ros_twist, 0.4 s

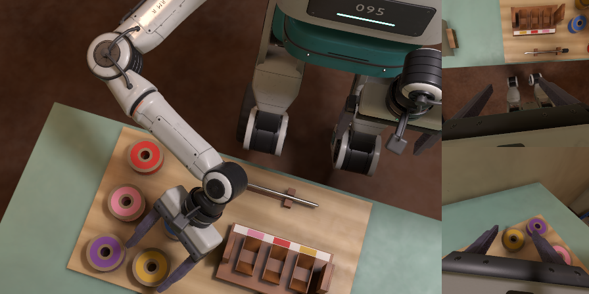R 608 -292 79, 54 -45 -71, -64 -77 0, 94. L 323 72 244, 0 0 -100, 0 -100 0, 128. Camera 745 -121 1272, -32 -7 -95, -23 97 0

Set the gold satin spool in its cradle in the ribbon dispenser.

right_twist: {linear: {x: -0.002, y: 0.000, z: -0.056}, angular: {x: 0.00, y: 0.00, z: 0.00}}
right_gripper: {position: 0.094}
left_twist: {linear: {x: 0.000, y: 0.000, z: 0.000}, angular: {x: 0.00, y: 0.00, z: 0.00}}
left_gripper: {position: 0.128}
